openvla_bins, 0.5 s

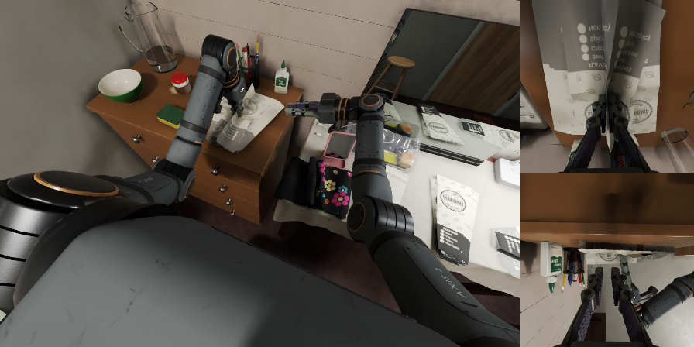R 105 -214 653, -86 -17 48, -40 80 -44, 14. L -77 -216 684, 9 30 95, -92 -35 19, 2. Camera 544, 0 -47 -88

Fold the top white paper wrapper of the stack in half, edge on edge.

128 128 128 128 128 128 33 128 128 128 128 128 128 0
